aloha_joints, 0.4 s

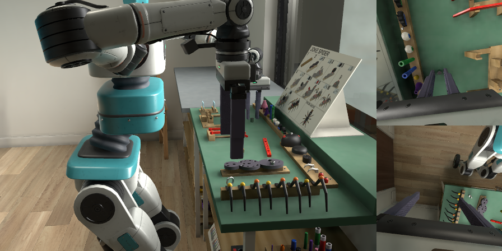R joints 48 106 -35 127 -73 95 -153, 281 -423 225, 0 0 -100, 0 100 0, 128. L joints 93 55 -114 82 -85 69 -64, 505 382 27, 0 0 -100, -100 -2 0, 29. Torso joints 326. Base. Camera 161 -1146 497, 4 95 -31, 100 -5 -2
[1.623, 0.956, -1.994, 1.424, -1.482, 1.201, -1.108, 0.22, 0.843, 1.845, -0.609, 2.216, -1.273, 1.658, -2.667, 1.00, 0.326, 0.000, 0.000, 0.000]

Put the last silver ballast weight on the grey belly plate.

[1.614, 0.951, -1.994, 1.420, -1.485, 1.191, -1.107, 0.00, 0.843, 1.845, -0.609, 2.216, -1.273, 1.658, -2.667, 1.00, 0.326, 0.000, 0.000, 0.001]
